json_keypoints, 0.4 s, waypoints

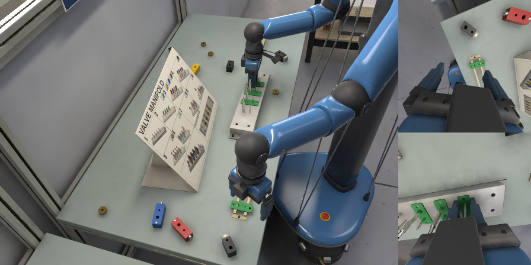R 264 -241 48, 0 0 -100, -69 -73 0, 28. L 597 277 140, 0 0 -100, 30 -96 0, 94. Base. Camera 866 688 953, -24 -64 -73, -90 43 -9
{"right": {"points": [264.7, -241.4, 168.3, 280.7, -223.9, 48.3, 247.9, -258.5, 48.4]}, "left": {"points": [596.9, 276.8, 259.7, 613.7, 222.2, 139.8, 579.9, 331.0, 139.7]}, "base": [0.0, 0.0, 0.000]}

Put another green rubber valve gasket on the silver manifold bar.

{"right": {"points": [264.8, -241.4, 168.1, 285.8, -218.5, 48.0, 242.7, -264.0, 48.1]}, "left": {"points": [597.2, 276.7, 259.7, 608.0, 241.1, 139.7, 586.1, 311.8, 139.6]}, "base": [-0.1, 0.2, 0.000]}
